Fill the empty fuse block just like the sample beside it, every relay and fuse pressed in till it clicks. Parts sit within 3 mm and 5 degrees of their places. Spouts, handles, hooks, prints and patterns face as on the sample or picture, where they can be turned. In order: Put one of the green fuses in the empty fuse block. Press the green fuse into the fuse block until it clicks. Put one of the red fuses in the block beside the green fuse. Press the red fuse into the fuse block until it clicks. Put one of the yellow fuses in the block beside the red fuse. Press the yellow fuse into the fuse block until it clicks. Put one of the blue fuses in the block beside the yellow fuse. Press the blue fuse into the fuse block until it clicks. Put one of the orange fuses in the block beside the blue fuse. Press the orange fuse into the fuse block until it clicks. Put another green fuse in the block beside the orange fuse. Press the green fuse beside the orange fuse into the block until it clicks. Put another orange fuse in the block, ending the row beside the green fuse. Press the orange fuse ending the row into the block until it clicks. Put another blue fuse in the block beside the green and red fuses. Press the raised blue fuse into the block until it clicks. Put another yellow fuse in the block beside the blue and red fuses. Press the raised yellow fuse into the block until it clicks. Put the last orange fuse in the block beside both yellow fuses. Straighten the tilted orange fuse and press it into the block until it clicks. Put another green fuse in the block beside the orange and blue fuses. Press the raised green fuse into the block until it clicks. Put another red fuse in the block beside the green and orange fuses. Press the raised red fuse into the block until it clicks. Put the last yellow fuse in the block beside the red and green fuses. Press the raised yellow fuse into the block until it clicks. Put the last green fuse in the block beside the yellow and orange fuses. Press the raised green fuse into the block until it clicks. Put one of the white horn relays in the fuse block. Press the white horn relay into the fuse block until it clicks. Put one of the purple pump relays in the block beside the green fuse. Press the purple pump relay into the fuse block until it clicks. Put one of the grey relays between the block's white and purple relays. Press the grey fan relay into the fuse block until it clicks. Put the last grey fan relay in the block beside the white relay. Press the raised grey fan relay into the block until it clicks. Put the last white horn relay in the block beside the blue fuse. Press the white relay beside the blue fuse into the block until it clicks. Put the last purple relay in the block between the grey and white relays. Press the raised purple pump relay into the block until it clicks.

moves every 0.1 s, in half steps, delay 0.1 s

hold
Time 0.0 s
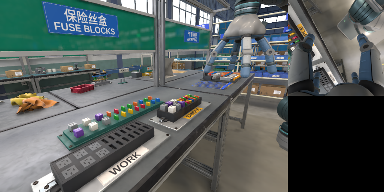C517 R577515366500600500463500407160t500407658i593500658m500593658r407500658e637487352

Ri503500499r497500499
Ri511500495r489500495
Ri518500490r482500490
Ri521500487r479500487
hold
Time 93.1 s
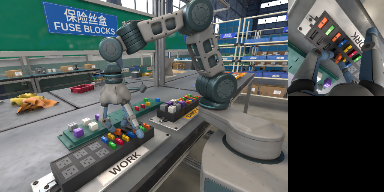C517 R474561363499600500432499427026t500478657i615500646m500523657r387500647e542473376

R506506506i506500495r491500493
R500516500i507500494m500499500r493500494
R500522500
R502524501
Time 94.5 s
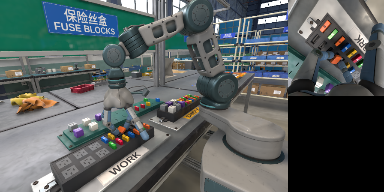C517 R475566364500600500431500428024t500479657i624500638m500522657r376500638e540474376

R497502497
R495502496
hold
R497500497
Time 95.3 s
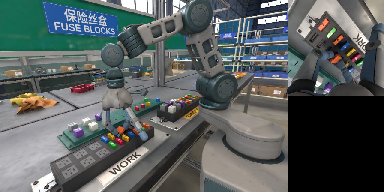C517 R474565363500600500431500428024t500478658i624500638m500521657r376500638e540474376

hold
R497496497
hold
hold
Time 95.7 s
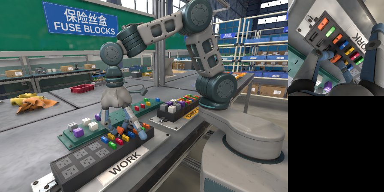C517 R473564362500600500431500428024t500478658i624500638m500521657r376500638e539474376

hold
hold
Rt500502499m500498499
Rt500506497i499500501m500493497r502500502
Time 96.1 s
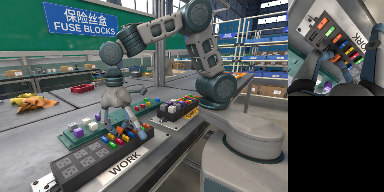C517 R473564362500600500431500428024t500479658i624500638m500521657r376500638e539474376

R500498500t500502499i500500499m500499499r500500501
Rt500503499i499500501m500495498r502500502
Rt500506498i494500505m500491496r507500506
Rt500508496i493500506m500488494
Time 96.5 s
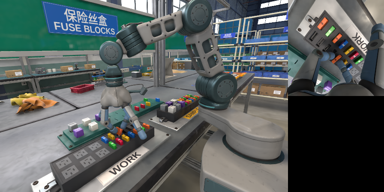C517 R473564362500600500431500428016t500482656i623500639m500517656r377500639e539474376

Rt500506497i493500505r507500505
Ri493500505m500493497r507500505
Ri493500505r507500505
R498500499i493500505r507500505
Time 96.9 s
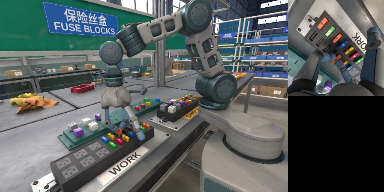C517 R473564362500600500431500428006t500487654i614500646m500512653r387500647e539474376

R497498497i493500505r507500505
R497498497i493500504r507500504
R496498494t500504498i493500504r507500504
R496498494i493500504
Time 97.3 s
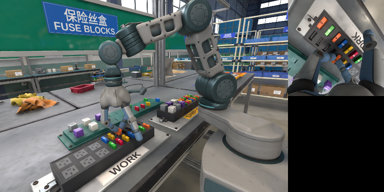C517 R472563361500600500431500428006t500487654i606500652m500511654r395500652e539474375

R495498496i493500504r505500502
Rm500493496r504500502
R500500500t500504499r504500502
hold
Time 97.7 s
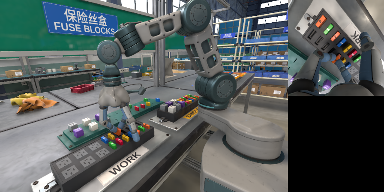C517 R472563361500600500431500428006t500487654i599500655m500512654r400500655e538474375

hold
R499500497t500503499i499500500m500493497
R495500496t500502499m500496498
R495502496t500501500m500498499
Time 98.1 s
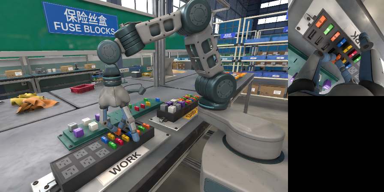C517 R472563360500600500431500428005t500487655i597500656m500512654r403500656e538474375

R496502494t500500501i501500499r499500499
R495502496t500499501i503500499m500499500r497500498
R497502497i505500498r495500497
Ri506500497r494500497
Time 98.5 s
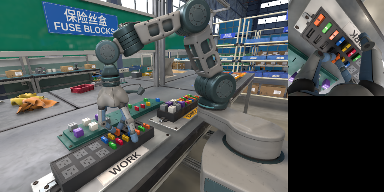C517 R470563359500600500431500428007t500486656i599500655m500512654r401500655e537474374

Ri506500497m500500501r494500497
Ri506500497r494500497
Rt500501500i505500497r495500497
Rr496500498
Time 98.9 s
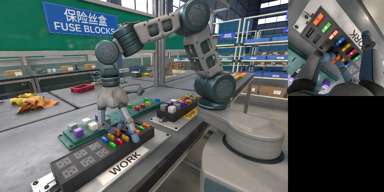C517 R470563359500600500431500428008t500486656i606500652m500513656r394500651e537474374

Rt500504498i502500498m500495497
Rt500507497i498500501m500490494r502500501
R500498500t500507496i494500503m500489493r505500503
R501496503t500506497i493500504m500489494r506500503
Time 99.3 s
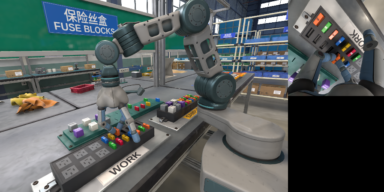C517 R470563359500600500431500428005t500487656i607500651m500512655r393500651e537474374

Ri493500504r506500503
R502500505i495500503r506500503
R503504503i496500502r505500503
R501506503
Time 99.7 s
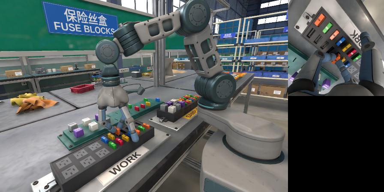C517 R471563360500600500431500428005t500487655i599500655m500511655r400500655e538474375

R500510500
R500514500
R500512500
hold
